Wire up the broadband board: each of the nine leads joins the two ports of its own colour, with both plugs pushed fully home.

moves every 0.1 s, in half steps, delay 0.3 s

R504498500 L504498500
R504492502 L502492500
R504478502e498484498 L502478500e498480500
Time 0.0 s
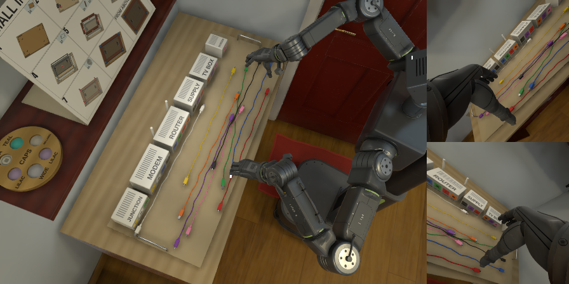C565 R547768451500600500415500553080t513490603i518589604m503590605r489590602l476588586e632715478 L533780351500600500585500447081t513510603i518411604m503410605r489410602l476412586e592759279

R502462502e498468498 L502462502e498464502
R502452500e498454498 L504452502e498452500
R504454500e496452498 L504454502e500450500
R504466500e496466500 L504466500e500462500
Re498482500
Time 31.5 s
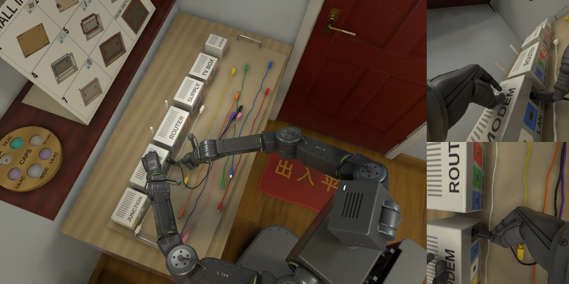C565 R468833381414545474531584544000t512531605i516544606m506536558r492534552l483533547e571780380 L446818381487588546525548416000t513468602i513449606m505463563r492466555l482467550e479765276

R484498505t503510497m500501500r500501499l500501499 L502532504t501524505
R482500507l500501500 L500532504
R480502507m500500501 L500534504
R479502509l500500501 L498536506
R477502511r500500501
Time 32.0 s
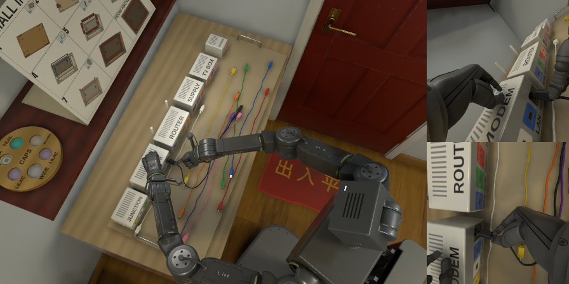C565 R468831381415545474531584544000t510531605i514544606m506537556r492534550l482534545e570779379 L447818380486588546525548416000t512467602i513449606m505463563r492466555l482467550e480765276

R475504512 Lt503528504
R477504511 L496536508
R481504509 L496534508t503529504
R486506509 L496532508t503530504
R490506507 L496530508t504530505
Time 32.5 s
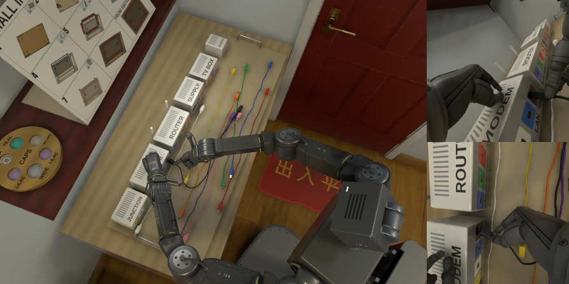C565 R467831381415545474531584544000t510531605i514544606m506537556r492535551l482534546e569778378 L447819380486587546525548416000t511465602i513449606m505463563r492466555l482467550e480765276

R490506507 Lt504530505
hold
hold
hold
R491508511 Lt503530504
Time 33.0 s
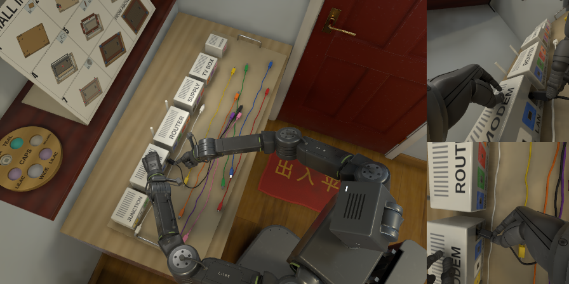C565 R467831381415545474531584544000t511531605i514544606m506537556r492535551l482534546e570779379 L447818380486588546525548416000t512467602i513449606m505463563r492466555l482467550e480765276

R493508514 Lt503530503
R491508517 L498538506
R487506517 L498542506t503531503
R483506513 L500542506
R479504511 L500542506
R477504511 Lt503531505
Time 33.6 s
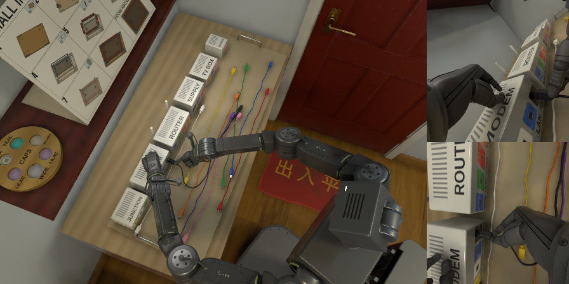C565 R468832382415545474531584544000t510532605i514544606m506537556r492535551l482534546e570779380 L447819380486588546525548416000t513467602i513449606m505463563r492466555l482467550e480765276

R475504512
hold
L498540508
R488508505 L498538508t504532505
R496510504 L499536510
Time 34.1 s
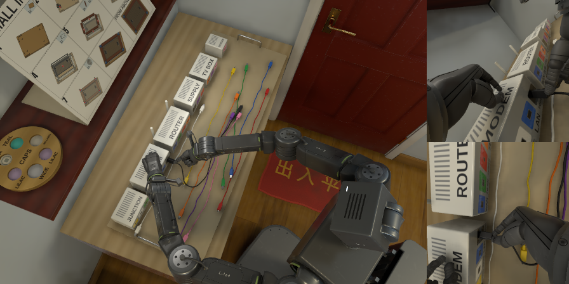C565 R467831383415545474531584544000t509532605i514544606m506537556r492535551l482534546e569778378 L447819380486587546525549416000t512465601i513449606m505463563r492466555l482467550e480765276

R498510504
L498536508t504532505
hold
L500536508t503531505
hold
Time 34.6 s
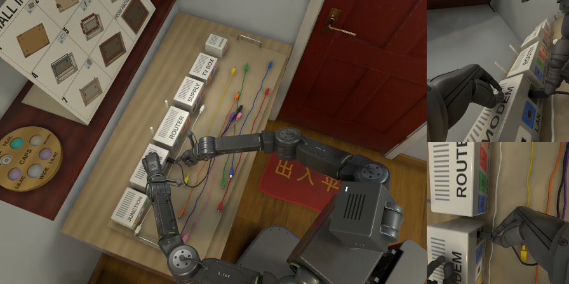C565 R467832383414545474531584544000t510531605i514543605m506537556r492535551l482534546e570779379 L447819380486587546525548416000t513465601i513449606m505463563r492466555l482467550e480765276

hold
R496504504t503510497i501493497m500500501 L502522506t503538504i499493500
R498502502t502504498i500500499m500499503r500500502l500500501 L502508506t503539504
Rt502497499i499509500m500500505r500499504l500500502 L504490502t503540503
R502498504t502495499i498514501m500500505r500499504 L506474498t503539502i500498500
R517482509t503496500i498514500 L510464491498498498500t503537501
